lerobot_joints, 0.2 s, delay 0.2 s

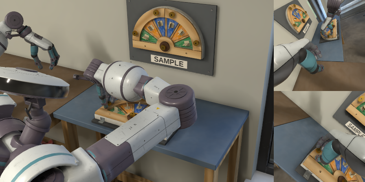R joints 135 1 -91 102 61 -73 73, 623 343 911, 3 2 -100, 83 56 3, 31, tips 22 36 153, 35 88 156, 9 86 156. L joints 150 106 -82 105 113 -90 -32, 470 636 1049, 1 1 -100, -79 61 0, 32, tips 22 -32 154, 34 -84 155, 9 -84 155. Torso joints 269. Camera -111 -924 1755, 51 72 -48, 80 -60 -5
{"right_j1.pos": 135.2, "right_j2.pos": 1.1, "right_j3.pos": -91.3, "right_j4.pos": 101.5, "right_j5.pos": 61.2, "right_j6.pos": -72.9, "right_j7.pos": 73.0, "right_grip.pos": 26, "right_thumb_x.pos": 22.1, "right_thumb_y.pos": 36.0, "right_thumb_z.pos": 153.0, "right_index_x.pos": 35.5, "right_index_y.pos": 88.0, "right_index_z.pos": 155.7, "right_middle_x.pos": 9.2, "right_middle_y.pos": 86.3, "right_middle_z.pos": 155.9, "left_j1.pos": 150.1, "left_j2.pos": 105.7, "left_j3.pos": -82.2, "left_j4.pos": 105.1, "left_j5.pos": 113.4, "left_j6.pos": -89.9, "left_j7.pos": -32.3, "left_grip.pos": 27, "left_thumb_x.pos": 21.7, "left_thumb_y.pos": -32.0, "left_thumb_z.pos": 153.6, "left_index_x.pos": 33.6, "left_index_y.pos": -84.5, "left_index_z.pos": 154.5, "left_middle_x.pos": 9.1, "left_middle_y.pos": -84.5, "left_middle_z.pos": 154.8, "t1.pos": 268.9}

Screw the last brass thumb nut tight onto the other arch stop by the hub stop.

{"right_j1.pos": 134.9, "right_j2.pos": 3.0, "right_j3.pos": -91.3, "right_j4.pos": 102.2, "right_j5.pos": 61.6, "right_j6.pos": -73.0, "right_j7.pos": 71.8, "right_grip.pos": 19, "right_thumb_x.pos": 21.1, "right_thumb_y.pos": 35.7, "right_thumb_z.pos": 152.9, "right_index_x.pos": 32.6, "right_index_y.pos": 76.3, "right_index_z.pos": 153.9, "right_middle_x.pos": 8.9, "right_middle_y.pos": 79.7, "right_middle_z.pos": 154.0, "left_j1.pos": 150.1, "left_j2.pos": 105.8, "left_j3.pos": -82.2, "left_j4.pos": 105.0, "left_j5.pos": 113.4, "left_j6.pos": -90.0, "left_j7.pos": -32.4, "left_grip.pos": 27, "left_thumb_x.pos": 21.8, "left_thumb_y.pos": -31.7, "left_thumb_z.pos": 153.7, "left_index_x.pos": 33.6, "left_index_y.pos": -83.8, "left_index_z.pos": 155.2, "left_middle_x.pos": 9.1, "left_middle_y.pos": -84.4, "left_middle_z.pos": 154.8, "t1.pos": 268.8}
